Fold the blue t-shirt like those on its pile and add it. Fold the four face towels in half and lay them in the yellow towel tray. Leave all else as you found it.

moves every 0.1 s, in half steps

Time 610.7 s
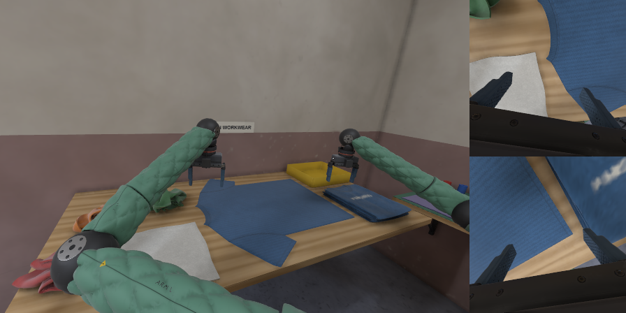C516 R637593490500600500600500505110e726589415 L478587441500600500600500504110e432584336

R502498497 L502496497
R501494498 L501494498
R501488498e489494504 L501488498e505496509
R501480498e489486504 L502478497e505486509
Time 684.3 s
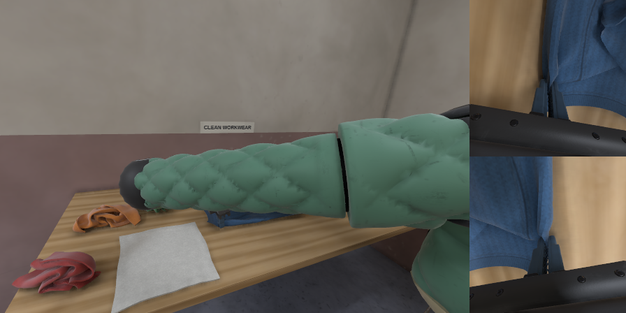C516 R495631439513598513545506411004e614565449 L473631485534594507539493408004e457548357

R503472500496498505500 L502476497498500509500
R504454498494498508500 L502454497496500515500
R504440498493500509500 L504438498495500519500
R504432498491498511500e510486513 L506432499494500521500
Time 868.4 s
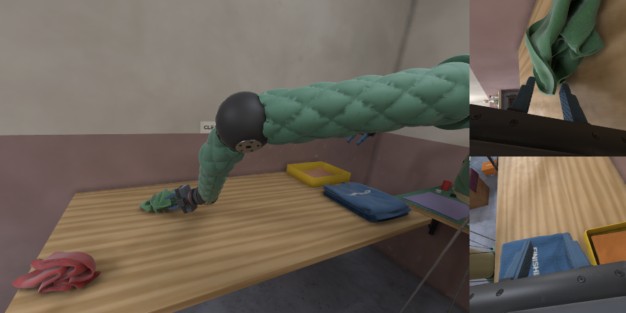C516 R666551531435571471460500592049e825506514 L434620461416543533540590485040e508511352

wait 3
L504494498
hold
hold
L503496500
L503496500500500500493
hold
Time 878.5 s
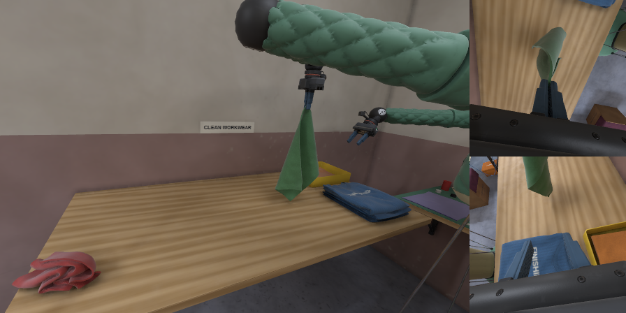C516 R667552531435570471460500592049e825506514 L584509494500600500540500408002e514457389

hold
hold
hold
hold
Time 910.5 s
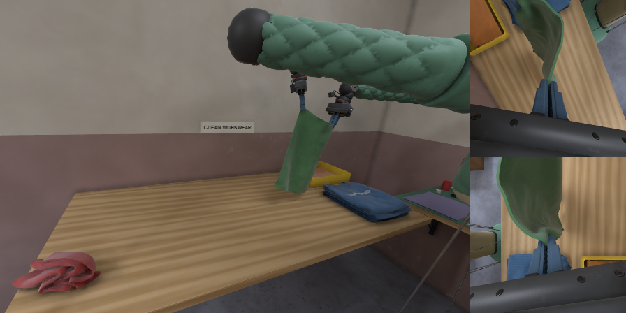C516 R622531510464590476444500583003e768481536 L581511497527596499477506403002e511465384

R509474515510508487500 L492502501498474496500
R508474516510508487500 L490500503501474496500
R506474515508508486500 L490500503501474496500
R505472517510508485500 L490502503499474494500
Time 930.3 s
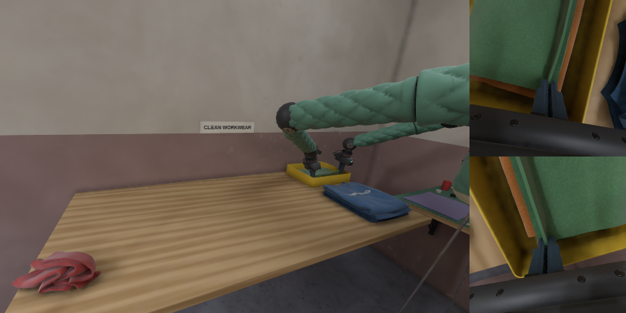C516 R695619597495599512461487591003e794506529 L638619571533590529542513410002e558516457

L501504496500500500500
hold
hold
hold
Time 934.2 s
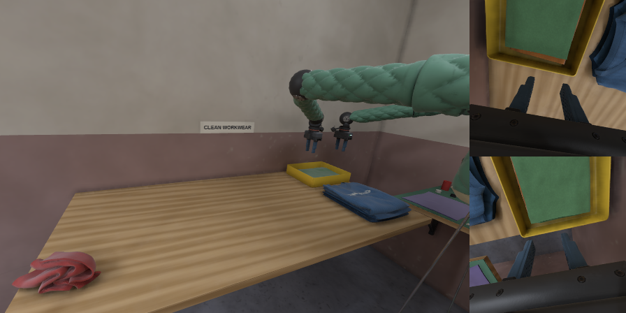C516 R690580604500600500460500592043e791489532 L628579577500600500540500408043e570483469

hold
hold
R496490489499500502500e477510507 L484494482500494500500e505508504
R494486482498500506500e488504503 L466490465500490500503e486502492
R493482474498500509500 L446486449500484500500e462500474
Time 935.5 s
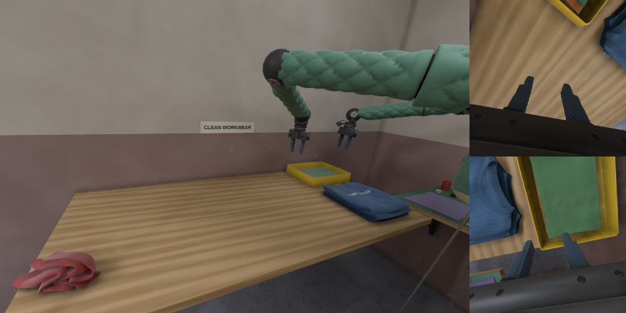C516 R686571589483598492460500592046e802488528 L594574545500600501572501431049e537472439

R489480468494500511500 L430490431498478499500
R489482468494500511500 L428490430499476502500
R491482467497500510500 L429494428499476502500
R491482467497500510500 L429492428500476500500e463502440
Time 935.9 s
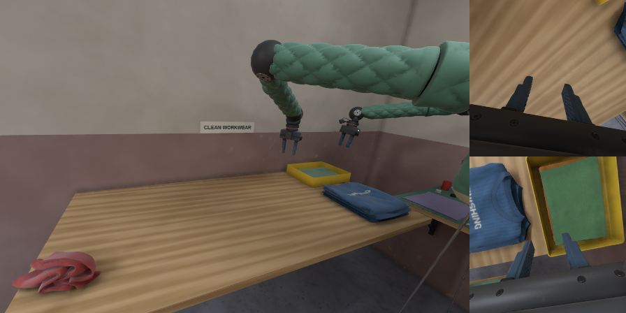C516 R683567582475596489460500592046e806489526 L579573530500600500583500445049e526471423

R489484468495500509500 L431492430500476500500e468498441
R491484470495500509500 L431492430500476500500e469504439
R491484470495500509500 L434496429498478499500e470510438
R491484467495500509500 L432496428498476499500e471508434
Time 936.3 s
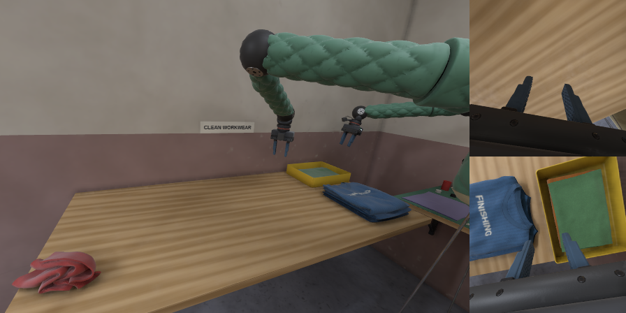C516 R681564576468594486460500592046e810490524 L564572515500600500592500461049e517469405

R491486467495500509500 L432496428500476500500e476508437
R492486471497500508500 L434496429500478500500e477508433
R492486468497500508500 L432496428500476500500e480508433
R491486470495500509500 L434496429499476502500
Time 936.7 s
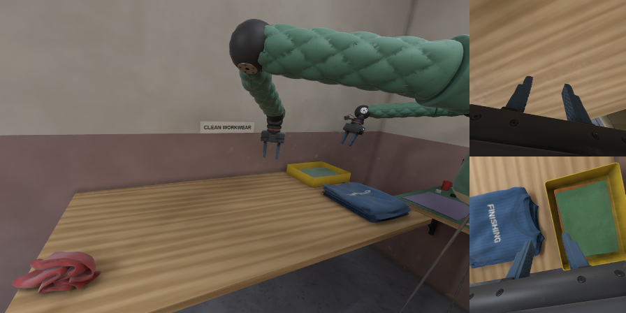C516 R679562569463591484460500592046e813491523 L548571499500600501598500478049e511470386

R492488471495500509503 L434498429499476502500
R492488471497500508500 L436500429498478499500
R494488469497500508500 L433500426500476500500e490512433
R494488469497500508500 L433500426500476500500e493508435
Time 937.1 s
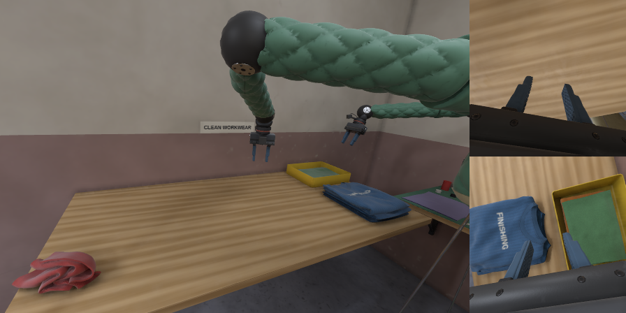C516 R677559563457588481460500592049e816492521 L533572484500600500600500496049e507472367

R495488471497500508500 L436498429500478500500e494514437
R494488469495500509500 L438500427499478502500e495536432
R494490472495500509500 L439502429499476502500
R494490472497500508500 L438504427500476500500
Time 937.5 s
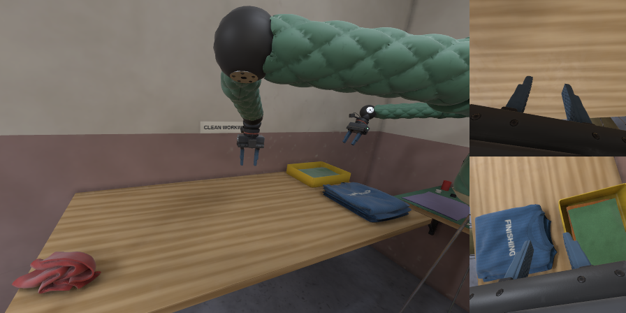C516 R675557557452585479460500592049e818493520 L519573468500600500599500514049e506478347

R494490472498500509500 L436502429500476500500
R494490472497500508500 L438502427500476500500
R497490472497500508500 L439502429499476502500
R495490471497500508500 L438504427499476502500
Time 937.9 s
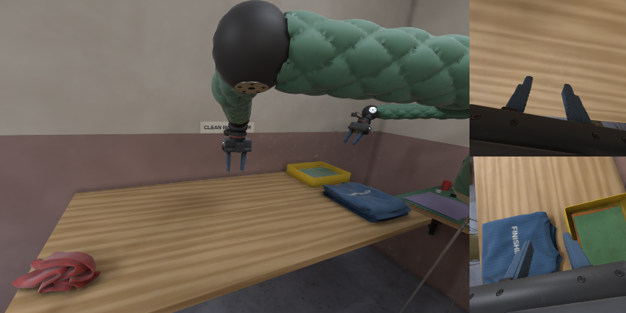C516 R673556551447582477460500592049e821494519 L504574452500600500595500532049e508483330

R495490471497500508500 L438504427500476500500
R494490472497498508500e495500503 L439506426500476500500
R496490473498500506500e492502504 L440506427499478502500
R496490473498500506500e496508502 L439506429499478502500
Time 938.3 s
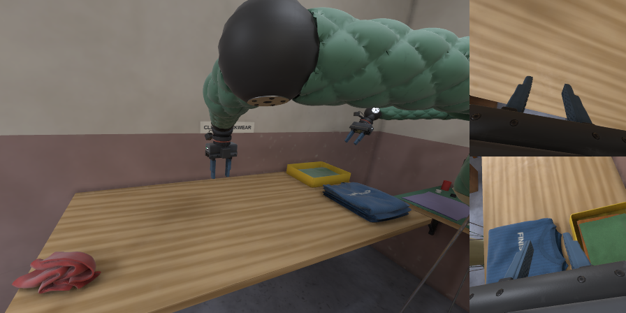C516 R671554545443579475460500592049e822495518 L490576436500600500587500549049e511487315

R497492472497500508500 L440506427500476500500
R497492475497500508500 L442508425500476500500
R497492472498500506500 L442508425500476500500
R495494471498500506500 L439510426499476502500
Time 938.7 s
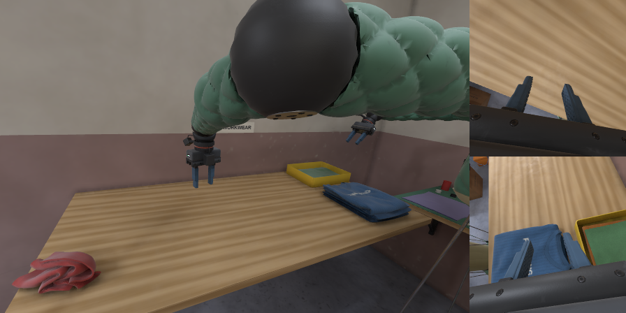C516 R670553539439575474460500592049e824496516 L476578420500600500577500564049e515489304

R494494472498500506500 L439510426499476502500
R496494473498500506500 L440510427500478500500
R497494475498500506500e493508502 L442510428500478500500e509512479
R498494480496498505500e491502505 L455506441500482503500
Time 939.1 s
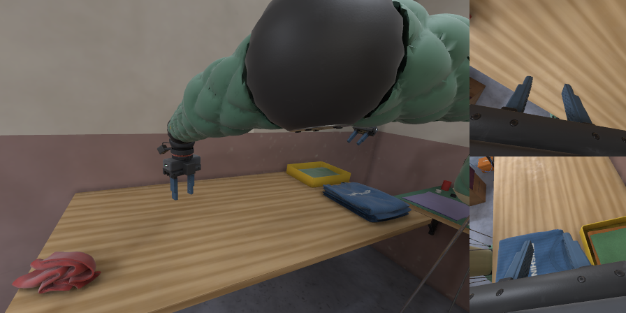C516 R668552533436572473460500592049e825497516 L462582404501600500564500577049e519492295

R500496484e491504505 L470502458500486503500e502506497
R502496491499500502500 L485500478
hold
L503496500
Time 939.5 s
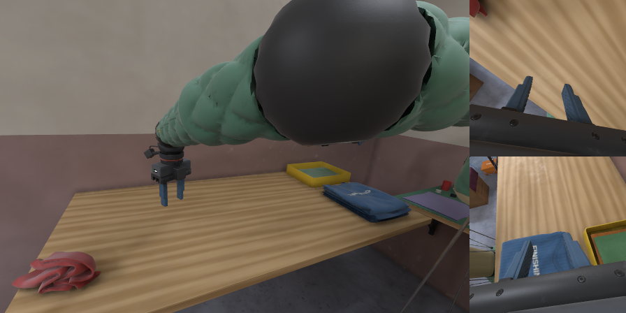C516 R668551531436571472460500592049e825497515 L457583398500600500559500580049e520493293

R503498500
hold
hold
L504494498
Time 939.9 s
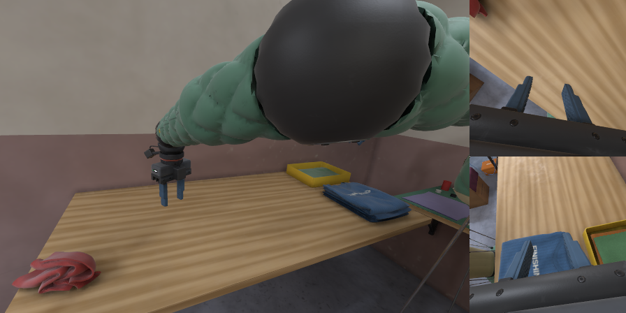C516 R668551531436571471460500592049e825497515 L457583398500600500559500580049e520493293

R506498499 L506494499
R506498499
L504496501
hold
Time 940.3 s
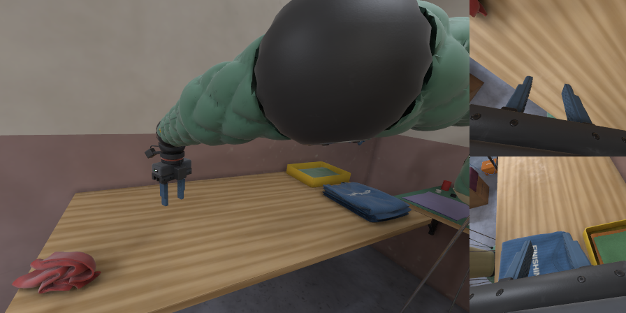C516 R668551531436571471460500592049e826497515 L458583399500600500559500580049e520493293

hold
B500501500
B500507500
B499514500
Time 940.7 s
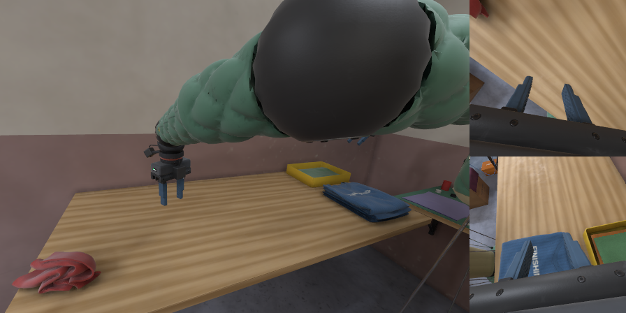C516 R667552531435571471460500592049e824497515 L456582398499600500559500580049e519493292

B499521499
B499529500
B499535500
B499540500
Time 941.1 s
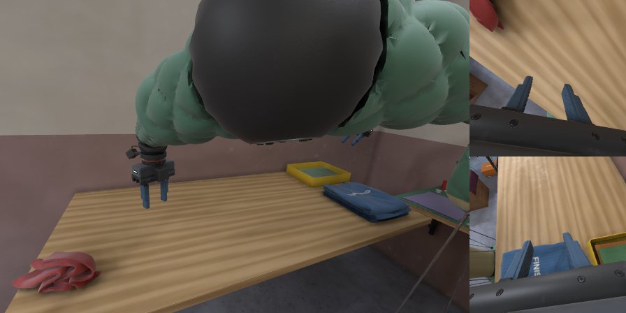C516 R654551525435571472460500592049e813497510 L444583392500600500560500580049e508493287

B498544500
B498549500
B498550500
B498551500
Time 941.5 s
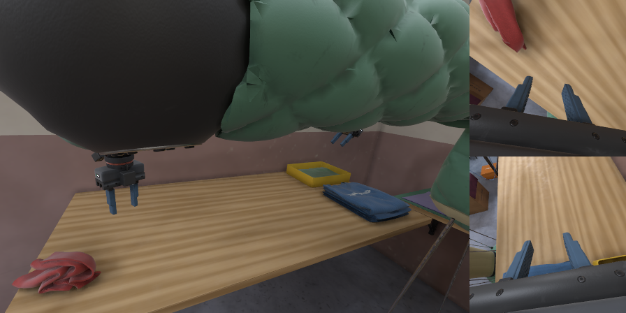C516 R635551515436571472460500592049e795497501 L424583383500600500560500580049e489493278

B498550500
B498549501
B498546501
B499542500
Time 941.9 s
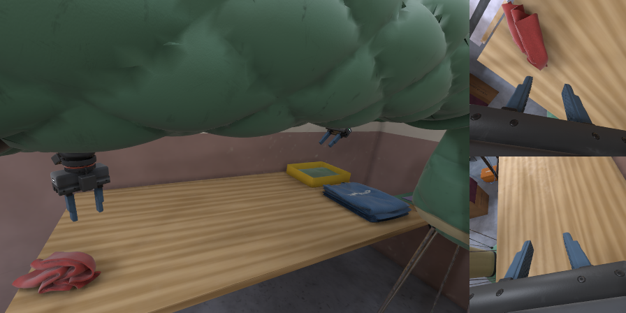C516 R616551506436571472460500592049e776497491 L405583373500600500559500580049e470493269

B499537500
B499531500
B499525500
B499517500
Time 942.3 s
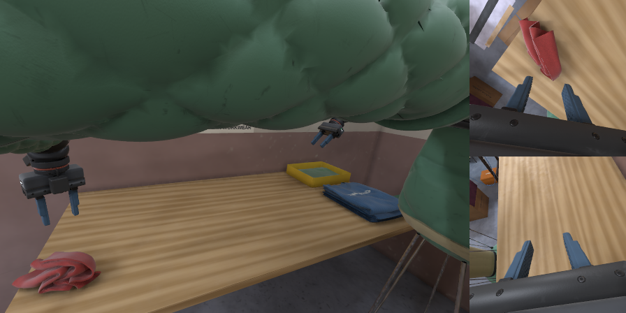C516 R604552501436571472460500592049e763497485 L394583368500600500560500580049e457493263

B499509500
hold
hold
hold
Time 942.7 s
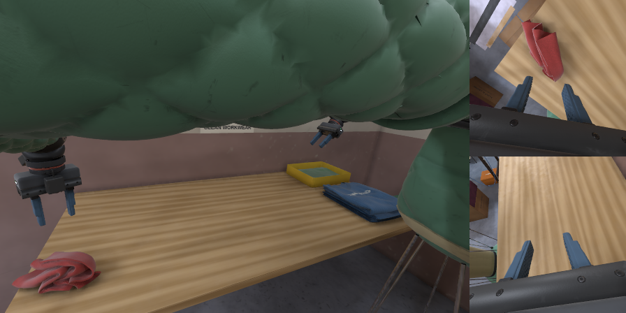C516 R604552500435571471460500592049e761497484 L393582367499600500560500580049e455493261

hold
hold
hold
hold
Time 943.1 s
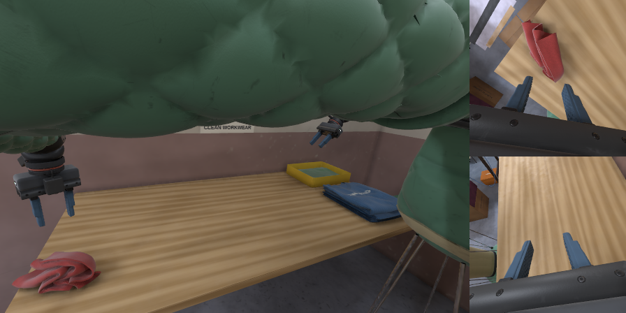C516 R603552500436571471460500592049e761497484 L393583367500600500559500580049e455493262

hold
hold
L501496498500508500500
L498500499500516500500
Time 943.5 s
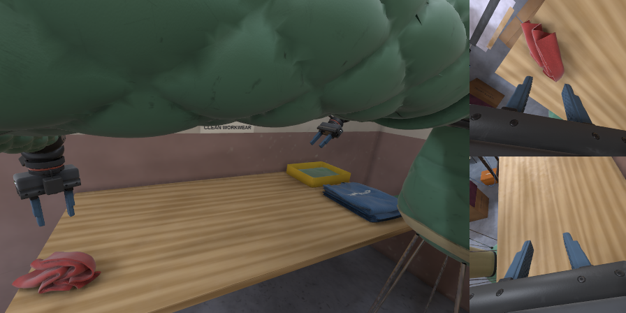C516 R603551500436571472460500592049e761497484 L393583367500600500563500578049e455493262

L496504499500524500500
L494506498500532500500
L494504498500536500500
L494502498500536500500
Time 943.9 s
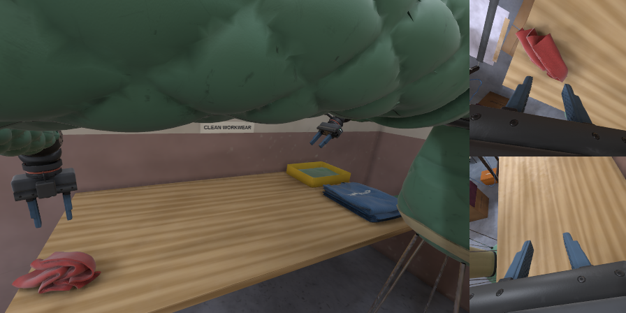C516 R603552500436571471460500592049e761497484 L391585367500600500580500560049e454492263

L497504498500536500500
L497504498500534503497
L494504498500534503500
L494504498500536500500
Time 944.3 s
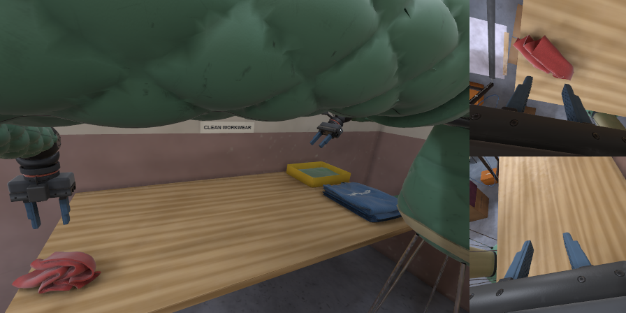C516 R603551500436571472460500592049e761497484 L389587367499600500593501536046e454492264

L494504498500536500500
L496504499500536500500
L496504499500534500500
L494504498500534500500
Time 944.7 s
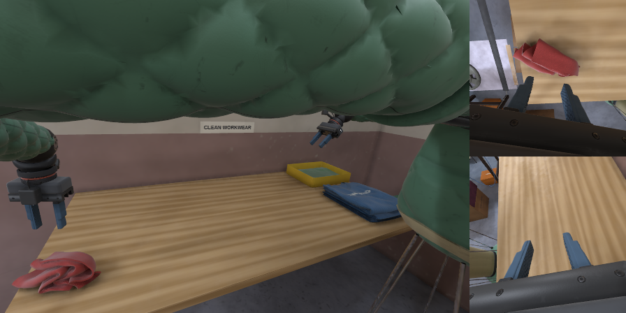C516 R603552500436571471460500592049e761497484 L387589367500600500600500510046e453491266

L494504498500536500500
L494504498500536500497
L495506496499534502500
L495506496499534502500
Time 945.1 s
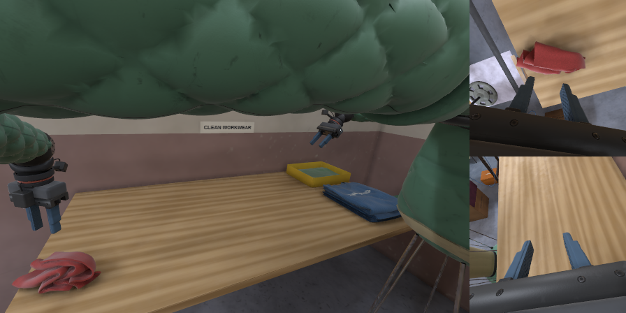C516 R603552500436571471460500592049e761497484 L385591367500600500598500482043e452491268

L496504499500536500500
L494502501500536500500
L494504498500534500500
L494504498502534501500
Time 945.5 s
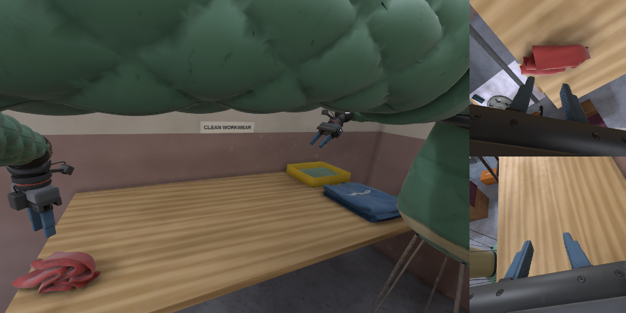C516 R603552500436571471460500592049e761497484 L384593367500600500590500456043e452490269

L494504498502536501497
L494504498500536500500
L495504496500534500500
L495504496500534500500
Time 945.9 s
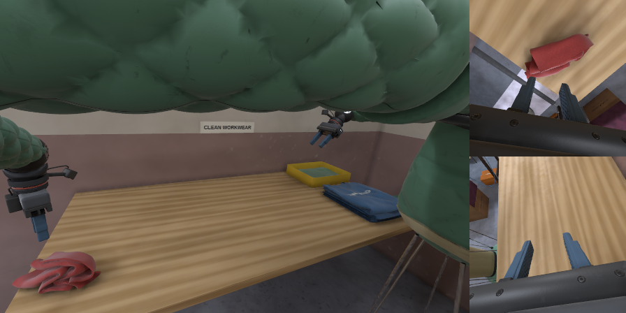C516 R603552500436571472460500592049e761497484 L382594366500600500575500433040e451490271

L496504499500536500500
L494504501500536500500
L494504498499536502500
L494504498500536503497
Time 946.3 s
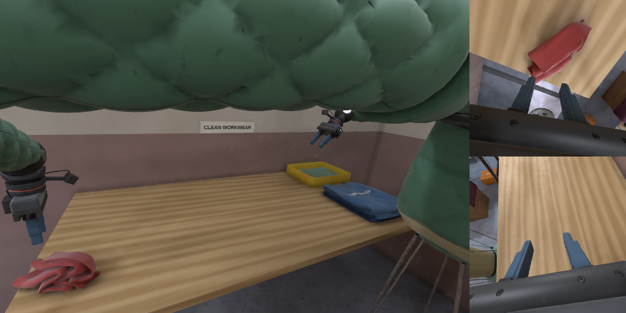C516 R603552500436571471460500592049e761497484 L380596366500600500553500415040e450490273

L496504499502536501500
L497504498500534500500
L495504496500534500500
L494504498500534500500
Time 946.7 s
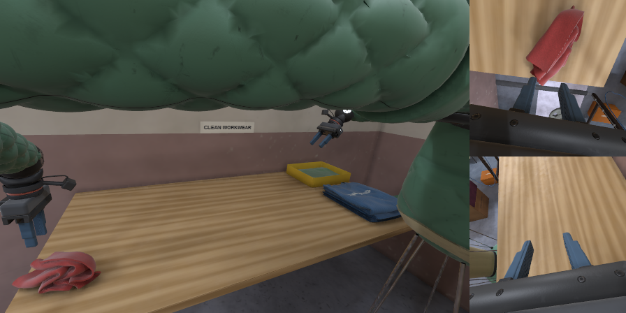C516 R603552500436571472460500592049e761497484 L378598366500600500528500404037e450490274

L494506498500536500500
L496504499500534500500
L496502499500528500500
L498500499500520500500
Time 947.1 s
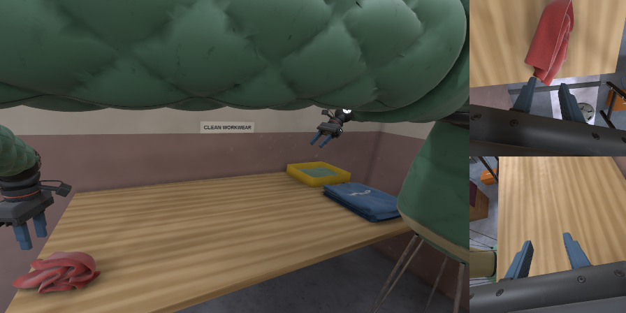C516 R603552500436571471460500592049e761497484 L376600366500600500505500400037e449490276

hold
hold
hold
L501496498
hold
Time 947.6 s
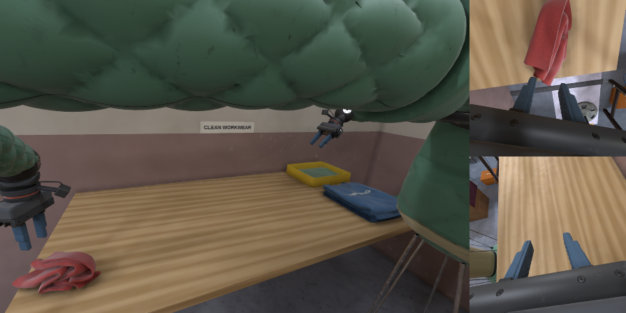C516 R603551500436571472460500592049e761497484 L376600366500600500503500400037e449490276

L503496500500494497500
L503496500499488494500
L502496501500480490500
L499496502500472487497
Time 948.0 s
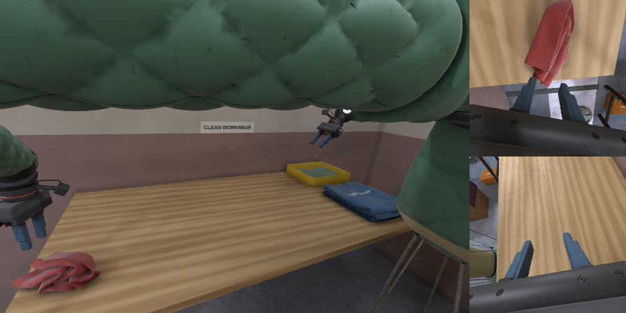C516 R603552500436571472460500592049e761497484 L376600366505600500512500401037e448490278

L499496502498470486500
Re491504508 L500496503498472486500e485496547
L500498503497472485500
L499496502497470485500
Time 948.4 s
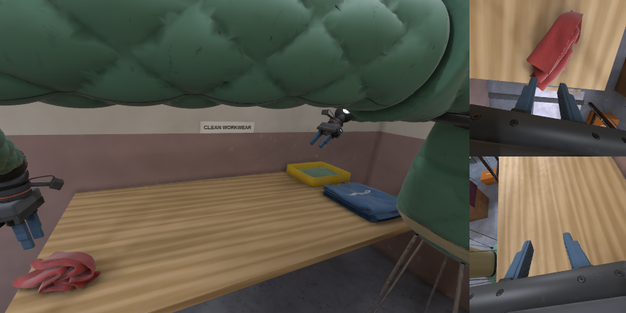C516 R603552500436571472460500592049e761497484 L375601367516599501534495406034e446490284

L499498502496470486500
L500498500494470485500
L500500503494472485500
L500500503492472484500
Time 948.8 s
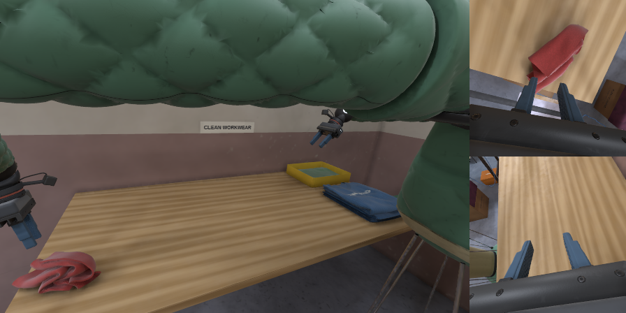C516 R603551500436571472460500592049e761497484 L375601368527596502553487416034e445490291

L500500503491472485500
L502500501491472485500
L500500500491472485500
L500500503490474484500
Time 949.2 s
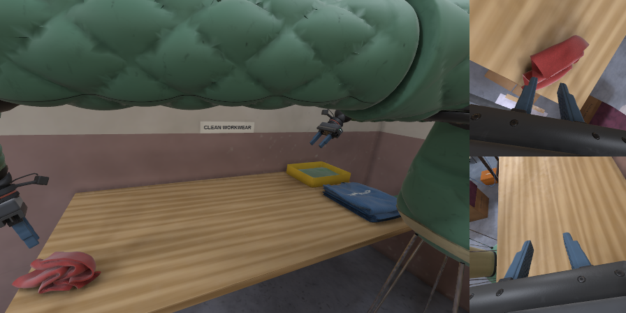C516 R603552500436571471460500592049e761497484 L374603368538593503567474431034e443492298

L500500503490474484500
L502502501488474486500
L500502500486474486500e494534559
L500502503487474484497
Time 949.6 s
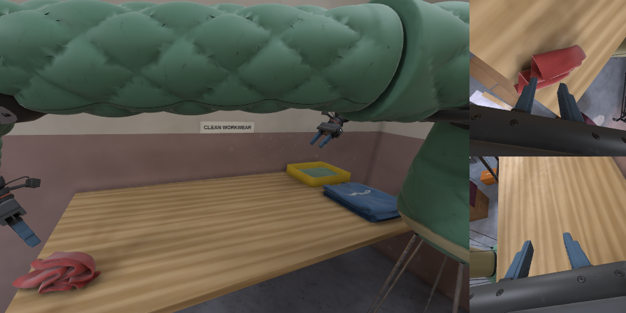C516 R603552500436571472460500592049e761497484 L373604369548588503576460449034e442495307

L502506501487474484500
L502504501484476485500
L502504501484476485500
L500506503484476485500
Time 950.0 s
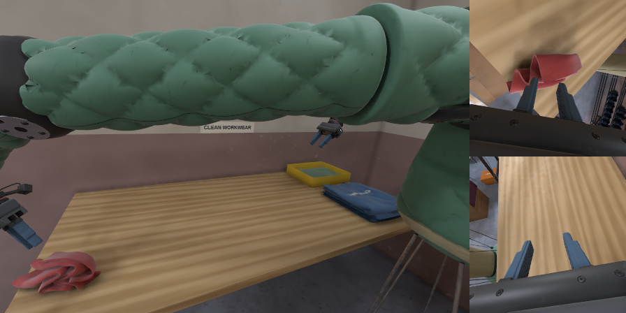C516 R603552500436571472460500592049e761497484 L373606370558581503578446469031e442501317

L499506502484478485500e510568577
L502506501482478483500
L503508500481478485500
L503506502483480486500
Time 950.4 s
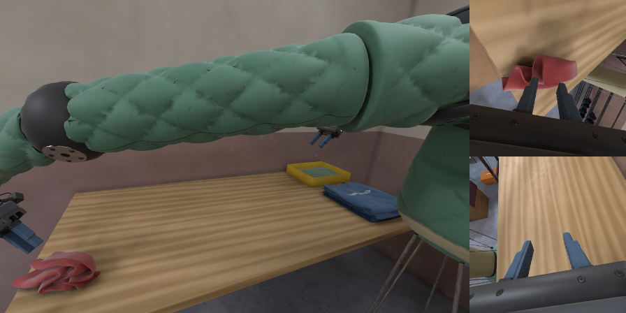C516 R603551500436571472460500592049e761497484 L372608371567574504574434491031e444513330

L507502498487488490500
L511498499494494495500
hold
hold
